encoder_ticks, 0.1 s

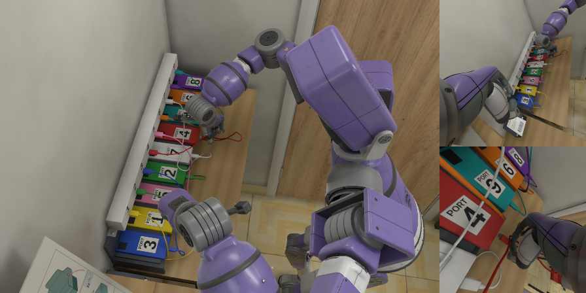R joints 95 47 -99 98 76 -97 144, 423 -243 904, -18 29 -94, -10 -96 -28, 0, tips 18 38 107, 20 51 108, 7 45 63, -10 44 56. L joints 139 74 -85 115 113 -79 2, 391 233 1265, 0 0 -100, -71 70 0, 5, tips 17 -32 106, 18 -62 108, 6 -43 74, -10 -41 66. Torso joints 491. Base. Camera 256 595 2078, 10 -57 -82, -98 -17 0
3132,2585,924,3163,2916,945,3685,0,18,38,107,20,51,108,7,45,63,-10,44,56,3625,2893,1075,3361,3329,1144,2075,5,17,-32,106,18,-62,108,6,-43,74,-10,-41,66,491,0,0,2048

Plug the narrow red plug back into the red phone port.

3130,2579,920,3159,2908,941,3690,1,18,45,103,21,45,104,7,45,64,-10,44,56,3625,2893,1075,3361,3329,1144,2075,5,18,-32,107,17,-61,107,6,-43,74,-10,-41,66,491,0,0,2048
